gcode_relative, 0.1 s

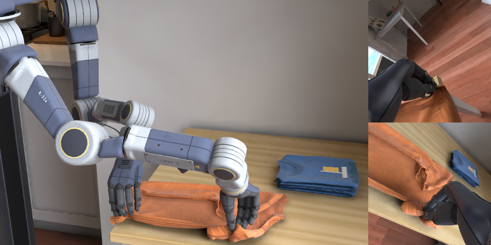R 604 -162 49, 0 -2 -100, 7 100 -2, 0, tips 14 40 125, 21 50 126, 3 52 125, -13 48 122, -28 49 109. L 327 -148 35, 0 -8 -100, -8 99 -8, 0, tips 15 -50 124, 23 -53 126, 4 -49 126, -13 -47 122, -28 -49 110. Base. Camera 789 -1219 707, -25 90 -36, 96 26 -1

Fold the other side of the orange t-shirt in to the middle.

T1 G91 G1 X0.6 Y5.2 Z7.7 A-0.4 B0.4 C0.0 S0.0
T2 G91 G1 X0.2 Y4.1 Z5.3 A-1.5 B0.3 C-0.7 S0.0
